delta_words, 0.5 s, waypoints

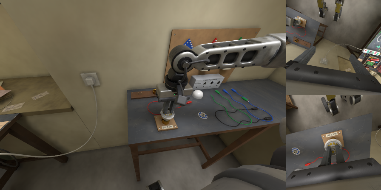R 104 300 260, 0 100 0, -99 0 -14, 14. L -240 -43 191, 0 100 0, -94 0 -34, 110. Base. Head -20 40. Camera 1242, 0 64 77, 100 0 0

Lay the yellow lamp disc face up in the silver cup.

R right 0 open 15 L right 0 B500500500 E500500
